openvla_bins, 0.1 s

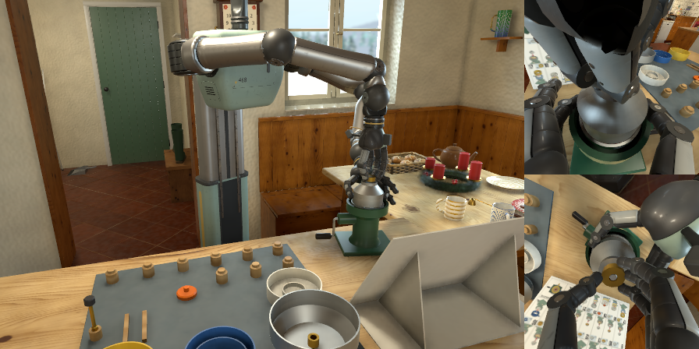R 329 1 1149, 0 96 28, 71 -20 67, 30, tips 0 -22 144, 23 16 145, 0 25 147, -23 16 145. L 331 64 1173, -11 61 -78, -99 -3 11, 84, tips 0 53 145, 23 -78 145, 0 -49 147, -23 -78 145. Base. Camera 607, -2 -95 -31

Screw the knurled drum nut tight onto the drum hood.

128 128 128 129 166 139 29 128 128 128 128 128 128 128 128 128 128 128 128 128 128 128 128 128 128 139 128 128 128 128 128 128 128 128 128 128 128 128 128 128 128
